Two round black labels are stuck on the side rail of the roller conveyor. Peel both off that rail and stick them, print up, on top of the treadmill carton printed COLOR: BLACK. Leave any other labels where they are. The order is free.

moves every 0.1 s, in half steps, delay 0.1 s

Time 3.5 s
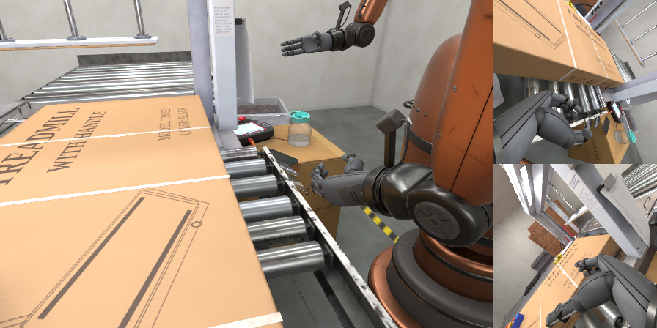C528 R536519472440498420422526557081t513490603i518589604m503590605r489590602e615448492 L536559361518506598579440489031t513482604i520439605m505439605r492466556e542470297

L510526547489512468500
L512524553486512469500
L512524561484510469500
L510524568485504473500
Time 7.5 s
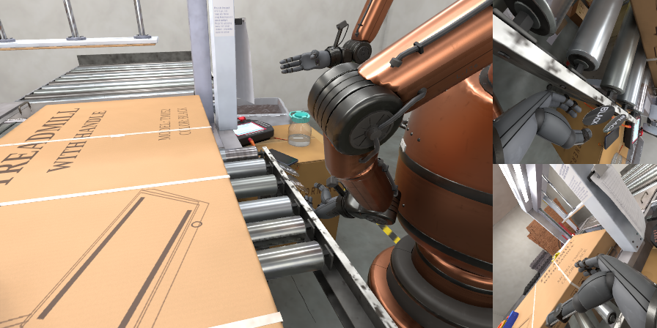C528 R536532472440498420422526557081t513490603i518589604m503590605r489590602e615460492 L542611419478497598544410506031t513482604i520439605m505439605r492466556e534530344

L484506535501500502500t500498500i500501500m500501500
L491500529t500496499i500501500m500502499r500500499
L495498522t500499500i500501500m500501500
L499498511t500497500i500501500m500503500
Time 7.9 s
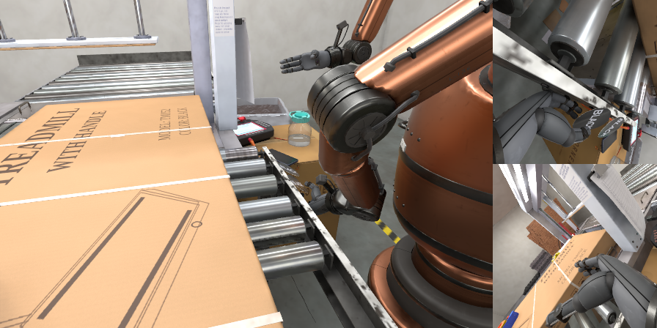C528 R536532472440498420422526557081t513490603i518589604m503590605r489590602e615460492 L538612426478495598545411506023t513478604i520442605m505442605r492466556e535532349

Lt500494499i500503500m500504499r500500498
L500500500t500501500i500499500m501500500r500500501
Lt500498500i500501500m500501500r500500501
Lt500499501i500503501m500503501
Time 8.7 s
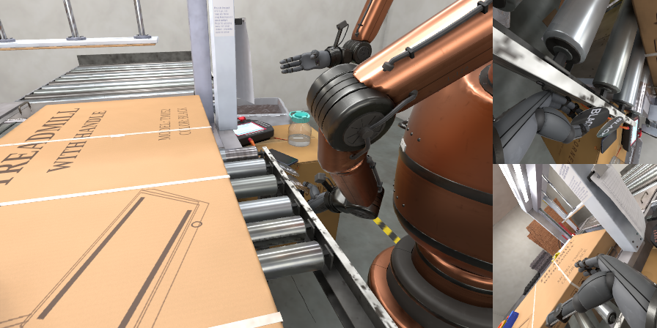C528 R536532472440498420422526557081t513490603i518589604m503590605r489590602e615460492 L538612427478496598544411506012t513473604i520448605m505449605r492466556e535531350

Lt500496500i500505500m500505500
Lt500496500i500506500m500506500
Lt499496500i500506500
Lt499496500i500505499
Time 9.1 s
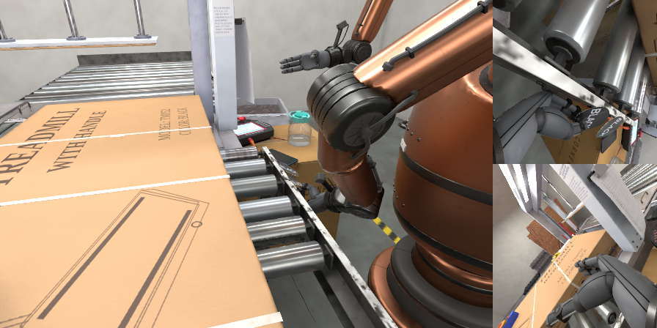C528 R536532472440498420422526557081t513490603i518589604m503590605r489590602e615460492 L538612427478496598544411506001t513469604i520454606m505456606r492466556e535531350

Lt500498499i500502499m500502499
Lt501495498i499503499m500503498r500500499
Lt501490496i499504498m499505496r500500497
Lm499505497
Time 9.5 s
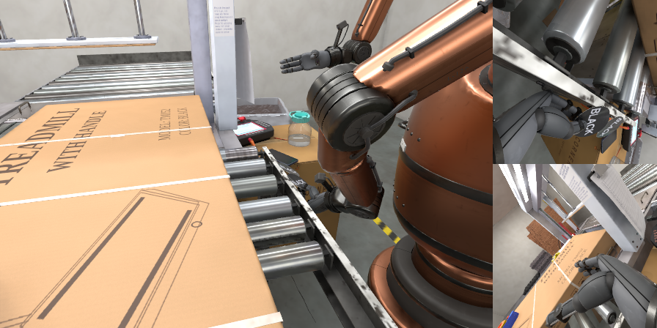C528 R536532472440498420422526557081t513490603i518589604m503590605r489590602e615460492 L538612427478496598544411506000t513467604i520457606m506457605r492466555e535531350

Lt501490497i499505498m499506498
Lm500505498r500500498
Li498505498r500500498
Lt501490496r500500498
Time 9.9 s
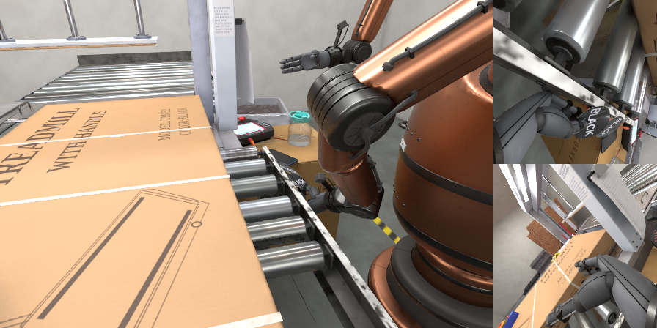C528 R536532472440498420422526557081t513490603i518589604m503590605r489590602e615460492 L538612427478496598544411506000t513466604i520457605m505458605r492466552e535531350

Lr500500498
hold
Lr500500498
hold
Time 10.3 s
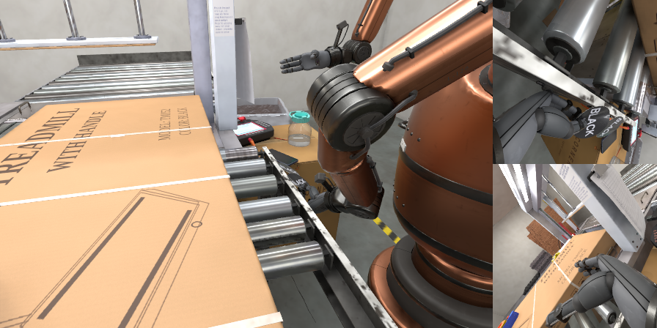C528 R536532472440498420422526557081t513490603i518589604m503590605r489590602e615460492 L538612427478496598544411506000t513466604i519457605m506458605r492466550e535531350

hold
L502488501502500491500r500499499
L504476501503500481500
L504464499505500472500
L502454499506500469500
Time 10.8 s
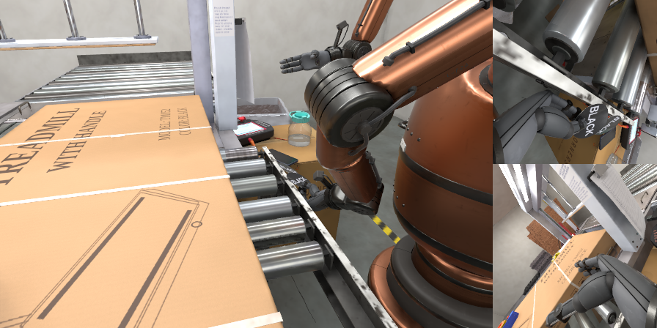C528 R536532472440498420422526557081t513490603i518589604m503590605r489590602e615460492 L538610427478496597538408505000t513466604i519457605m506458605r492465548e533529349

L491442498502504475500r500499499e471436475
L476432494495508483500
L458420490490512492500
L443412488484514502500
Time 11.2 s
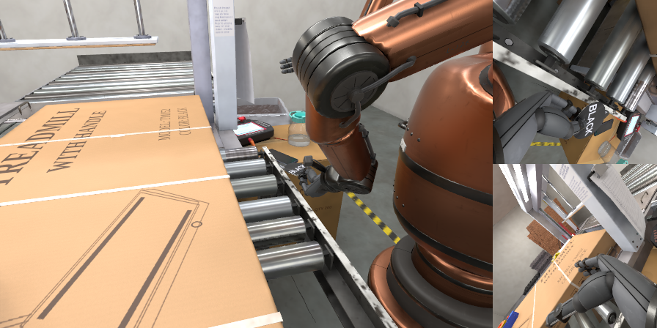C528 R536532472440498420422526557081t513490603i518589604m503590605r489590602e615460492 L536598426480500598520402504000t513466604i519457605m506458605r492464547e527514344

L439410487481516507500e481366499
L439408487482516509500e494364500
L438410485482516509500
L436412486482518509500e517372510
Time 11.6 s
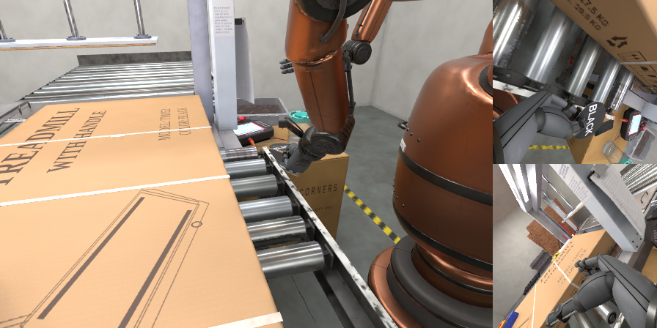C528 R536532472440498420422526557081t513490603i518589604m503590605r489590602e615460492 L524578424491512599524404514000t513466604i519457605m506458605r492464547e522485345

L432416485480518509500e525392502
L423424483480516509500e527414485
L412444480482516509500t500490496e517458471
L401464478480518509500
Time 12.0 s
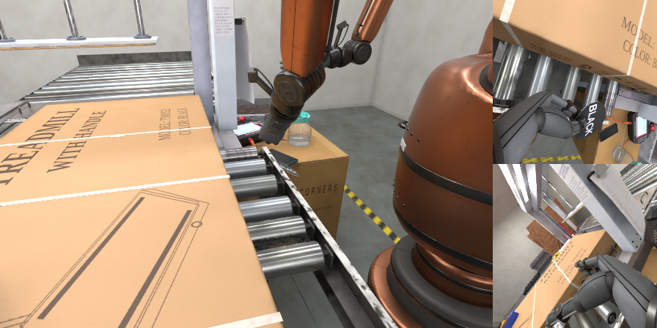C528 R536532472440498420422526557081t513490603i518589604m503590605r489590602e615460492 L509560420503527596533409524000t513466604i519457605m506458605r492464547e527460344

L394478476480518511500
L394486474480516509500e491550457
L394488474482514509500e491548480
L399488477482516509500
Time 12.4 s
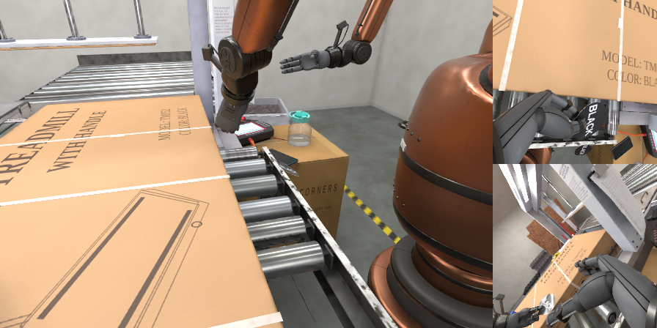C528 R536532472440498420422526557081t513490603i518589604m503590605r489590602e615460492 L487555415512542590544416533000t513466604i519457605m506458605r492464547e527465333

L416490479484514508500
L436492484489510505500
L465496493495504503500
Li499504498m499505497
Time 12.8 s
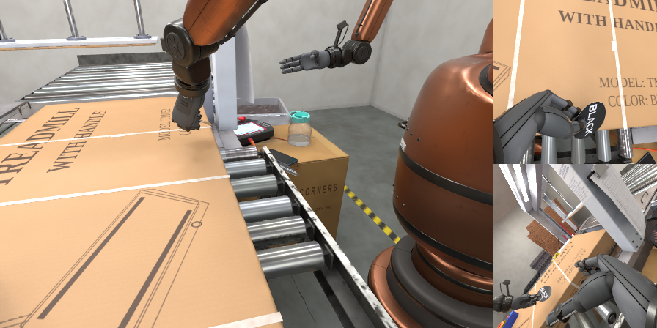C528 R536532472440498420422526557081t513490603i518589604m503590605r489590602e615460492 L468553410519552583552423537000t513466604i519457605m506458605r492464547e525475335

hold
hold
L500512500498500501500
L501526502t500493498i500503499m499504498
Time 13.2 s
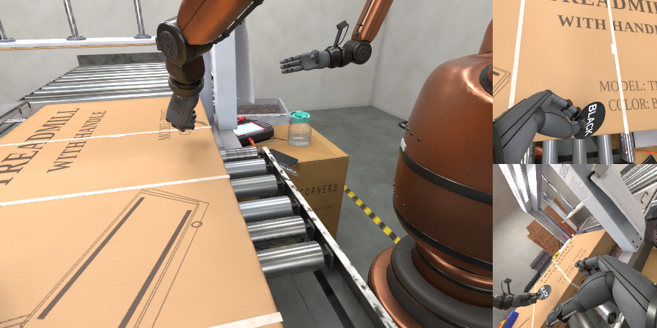C528 R536532472440498420422526557081t513490603i518589604m503590605r489590602e615460492 L467553410519553583552424537000t513466604i519457605m505458605r492464547e525475335

L503536503492496502500t500498499i500501499m500501499
L507536504483494507500t500501500i500499500m500499500
L508518508476492512500t500503500i500497500m500497500
L508500508471488516500t500505500i500495500m500495500
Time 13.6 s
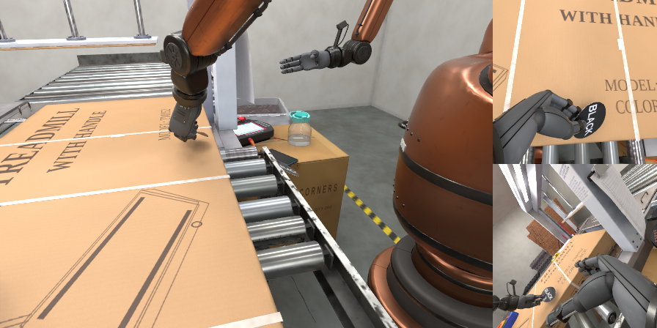C528 R536532472440498420422526557081t513490603i518589604m503590605r489590602e615460492 L467560410516559579553427544000t513467604i520456605m505457605r492464547e524476340

L508492506469486516500t500515500i500485500m500485500r500501504
L506492507469486516500t500512500m500482499e520446590
L504494507469486516500m500481499r500501505e522460591
L504496507469486514500t500503500m500487499r500501504e522476585
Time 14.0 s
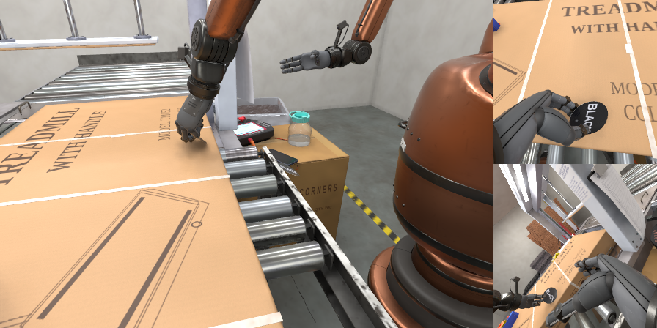C528 R536532472440498420422526557081t513490603i518589604m503590605r489590602e615460492 L468560411500576565556446563021t513478604i520444605m505445605r492465550e526463357

L504498507469486516500r500501504
L504502509469488516500
L504502509469488516500m499500500
L504504507469486516500m499503501
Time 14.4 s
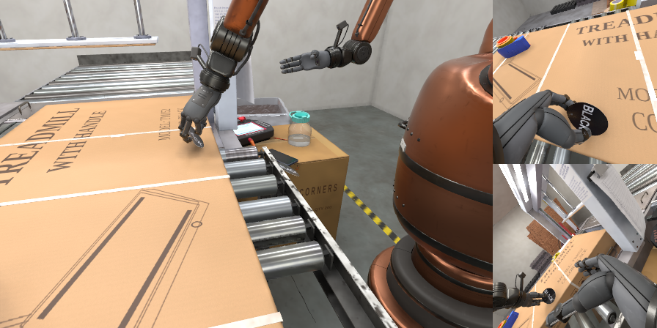C528 R536532472440498420422526557081t513490603i518589604m503590605r489590602e615460492 L469561412485588545554469579032t513481604i520440605m505432604r492466555e531460374

L503506505469486516500m500504501
L503508505471486516500m500505501
L502510506471488516500m500505501
L500514506472488518500m500505501
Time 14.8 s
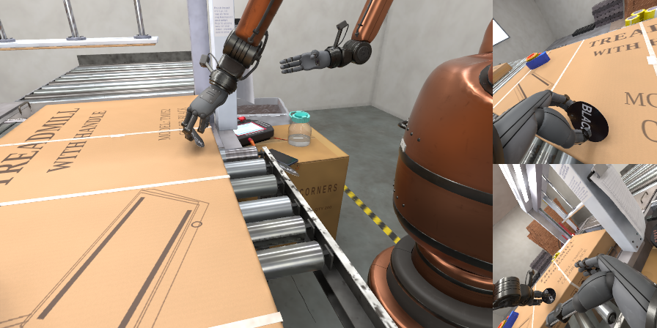C528 R536532472440498420422526557081t513490603i518589604m503590605r489590602e615460492 L469562413471593521547495588030t513481604i520440605m505436605r492466555e535465388

L499518504479490516500
L498520501489494513500m501503500
L498518501494496510500
L498512501498498507500t500503500i500498500m501498500
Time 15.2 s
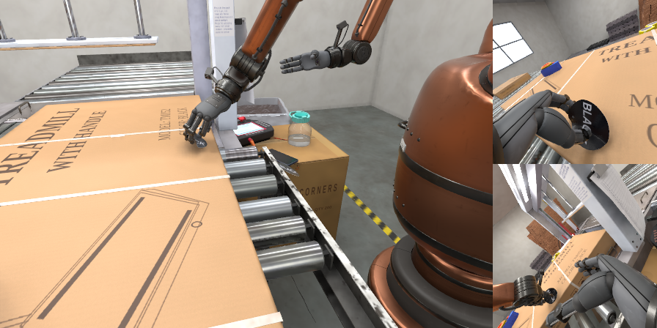C528 R536532472440498420422526557081t513490603i518589604m503590605r489590602e615460492 L468566413459591504540514591028t513481604i520440605m505441606r492466555e538475396

L499506498m500497500
L499502496501500502500t500505500i500495500m500493500
L497498495m500493500
L498498492t500505500i500495500m500491499
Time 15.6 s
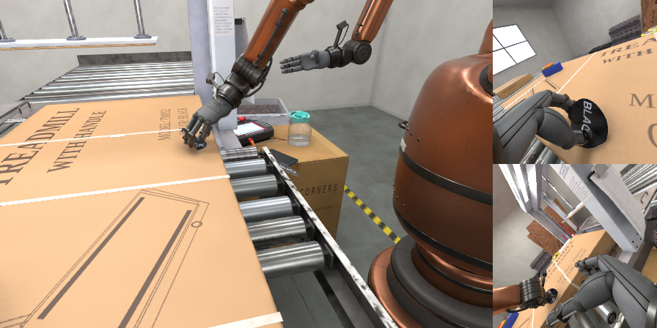C528 R536532472440498420422526557081t513490603i518589604m503590605r489590602e615460492 L468568413456590503539516591033t512484604i520438605m506438605r492466555e538478398

L498498492
L498500494t500505500i500495500m499492499
L498500494m499494500
L498498494t500506500i500495500m499493500
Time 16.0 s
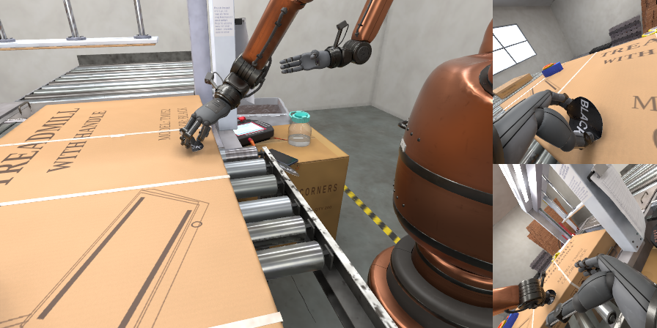C528 R536532472440498420422526557081t513490603i518589604m503590605r489590602e615460492 L467568412456590503539516591045t512489604i520432605m506430604r492466555e538478397

L498498494m500494500
L498498492t500506500i500495500m500493500
L498498492
L497498495
